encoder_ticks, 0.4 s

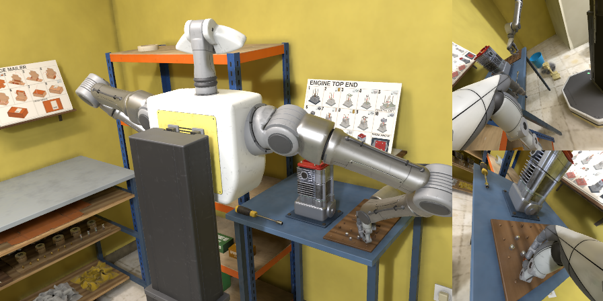R joints 23 69 -69 114 30 -23 30, 488 -286 11, 1 4 -100, 72 69 3, 0, tips 18 43 122, 19 63 124, 7 47 74, -11 43 65. L joints 15 102 -65 141 81 -16 -36, 311 359 117, 0 0 -100, -30 95 0, 74, tips 9 10 133, 16 -112 134, 6 -47 81, -11 -43 72. Torso joints 874. Base. Camera -827 -788 817, 73 61 -31, 62 -78 -8
2312,2835,1262,3346,2392,1788,2389,0,18,43,122,19,63,124,7,47,74,-11,43,65,2223,3205,1308,3651,2974,1863,1633,74,9,10,133,16,-112,134,6,-47,81,-11,-43,72,874,0,0,2048

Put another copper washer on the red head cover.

2327,2853,1257,3369,2407,1779,2389,1,18,47,121,19,58,123,7,48,70,-11,45,62,2224,3205,1308,3650,2976,1863,1632,74,9,10,133,17,-113,134,6,-47,81,-11,-43,72,874,0,0,2048
